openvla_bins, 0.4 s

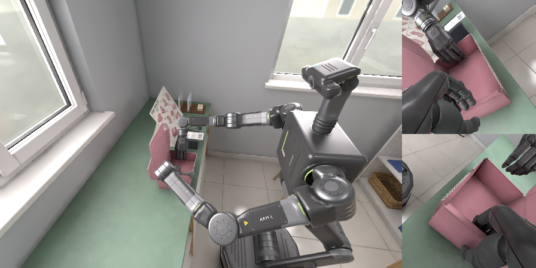R -105 144 1187, -3 79 61, -5 61 -79, 6, tips 15 40 123, 21 62 125, 4 61 123, -13 62 120, -27 64 109. L -123 242 944, -3 79 61, -8 60 -79, 18, tips 15 -30 124, 21 -63 125, 4 -63 126, -12 -64 122, -28 -67 109. Base. Camera 1611, 3 -79 -61

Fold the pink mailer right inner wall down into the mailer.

128 128 128 128 128 128 69 128 112 130 128 137 129 128 138 129 128 135 129 128 135 128 126 127 129 129 130 129 49 128 128 128 128 128 128 128 128 128 128 128 128 128 128 128 128 128 128
